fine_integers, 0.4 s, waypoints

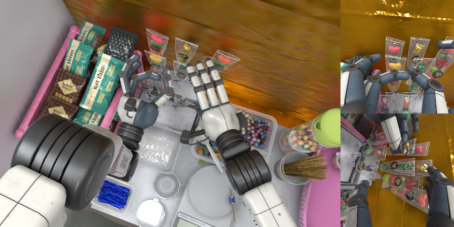R 751 89 238, 68 61 -41, 37 19 91, 126, tips 0 -75 145, 23 74 147, 0 74 147, -23 74 147. L 760 209 245, 100 2 1, 2 -100 0, 0, tips 0 31 145, 23 -43 147, 0 16 121, -23 -43 147. Camera 518 83 964, 21 7 -98, 34 -94 1
75128,8879,23837,10661,20939,14269,12610,0,-7535,14507,2303,7370,14671,0,7371,14671,-2303,7371,14671,75965,20898,24513,-21989,-215,-22145,0,0,3127,14494,2303,-4287,14658,0,1597,12115,-2303,-4271,14668

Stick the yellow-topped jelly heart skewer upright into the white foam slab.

75127,8860,22814,10658,20940,14252,12610,0,-7528,14510,2303,7360,14675,0,7360,14675,-2303,7360,14675,77945,20945,24382,-21873,-374,-22252,0,0,3142,14512,2303,-4338,14668,0,1589,12145,-2303,-4247,14670
